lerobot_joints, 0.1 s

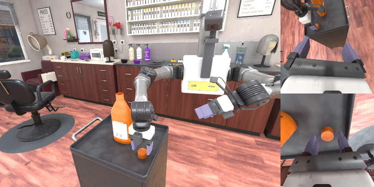R joints 99 25 -119 42 -66 80 -155, 711 -318 849, 0 0 -100, 20 98 0, 56. L joints 94 13 -86 65 133 -56 95, 628 -87 991, -4 -82 -56, -82 35 -45, 94. Torso joints 243. Base. Camera 1157 -198 1272, -90 -24 -36, -25 97 -3
{"right_j1.pos": 99.4, "right_j2.pos": 24.6, "right_j3.pos": -118.7, "right_j4.pos": 42.4, "right_j5.pos": -65.9, "right_j6.pos": 80.2, "right_j7.pos": -155.1, "right_grip.pos": 60, "left_j1.pos": 94.3, "left_j2.pos": 13.3, "left_j3.pos": -85.9, "left_j4.pos": 64.8, "left_j5.pos": 132.5, "left_j6.pos": -56.4, "left_j7.pos": 95.3, "left_grip.pos": 100, "t1.pos": 243.4, "forward.pos": 0.0, "left.pos": 0.0, "turn_left.pos": 0.0}

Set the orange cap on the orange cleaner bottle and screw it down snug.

{"right_j1.pos": 97.5, "right_j2.pos": 24.7, "right_j3.pos": -118.6, "right_j4.pos": 42.5, "right_j5.pos": -66.5, "right_j6.pos": 78.4, "right_j7.pos": -155.0, "right_grip.pos": 54, "left_j1.pos": 94.3, "left_j2.pos": 13.3, "left_j3.pos": -85.9, "left_j4.pos": 64.7, "left_j5.pos": 132.5, "left_j6.pos": -56.4, "left_j7.pos": 95.2, "left_grip.pos": 100, "t1.pos": 243.5, "forward.pos": 0.0, "left.pos": 0.2, "turn_left.pos": 0.0}
